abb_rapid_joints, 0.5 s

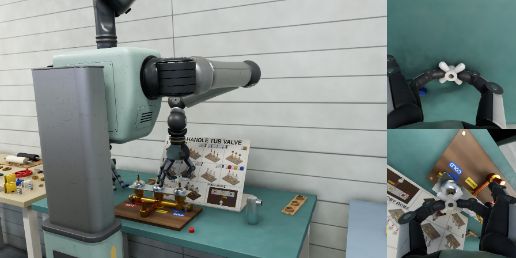R joints 92 22 -113 133 -71 -12 63, 312 -85 140, -2 1 -100, -71 71 2, 16, tips 0 -19 129, 23 78 145, 0 15 130, -23 78 145. L joints 80 63 -120 95 -51 -5 13, 440 407 7, -1 -4 -100, 30 95 -4, 20, tips 0 19 130, 23 -103 129, 0 -18 131, -23 -102 129. Torso joints 826. Base. Camera -732 -697 545, 88 45 -17, 45 -89 -4
T_ROB_R: MoveAbsJ [92.5,22.0,-113.5,132.7,-70.8,-12.4,62.9], vmax, fine, tool0;
T_ROB_R: g_MoveTo 16.4;
T_ROB_R: Set_thumb [0.0,-19.3,128.7];
T_ROB_R: Set_index [23.0,77.6,144.6];
T_ROB_R: Set_middle [0.0,14.8,129.5];
T_ROB_R: Set_ring [-23.0,77.6,144.9];
T_ROB_L: MoveAbsJ [80.5,62.6,-120.3,95.0,-50.5,-5.3,13.4], vmax, fine, tool0;
T_ROB_L: g_MoveTo 19.8;
T_ROB_L: Set_thumb [0.0,19.4,129.7];
T_ROB_L: Set_index [23.0,-102.7,129.2];
T_ROB_L: Set_middle [0.0,-18.1,131.2];
T_ROB_L: Set_ring [-23.0,-102.3,129.5];
Set_torso [826.3];
Set_base [0.0,0.0,0.0];

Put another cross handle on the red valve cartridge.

T_ROB_R: MoveAbsJ [90.1,21.5,-115.1,130.8,-70.0,-15.4,61.4], vmax, fine, tool0;
T_ROB_R: g_MoveTo 1.3;
T_ROB_R: Set_thumb [0.0,-10.9,125.3];
T_ROB_R: Set_index [23.0,77.7,144.5];
T_ROB_R: Set_middle [0.0,-0.9,119.6];
T_ROB_R: Set_ring [-23.0,78.1,145.1];
T_ROB_L: g_MoveTo 1.6;
T_ROB_L: Set_thumb [0.0,8.4,121.1];
T_ROB_L: Set_index [23.0,-94.1,136.4];
T_ROB_L: Set_middle [0.0,4.6,116.9];
T_ROB_L: Set_ring [-23.0,-93.9,136.5];
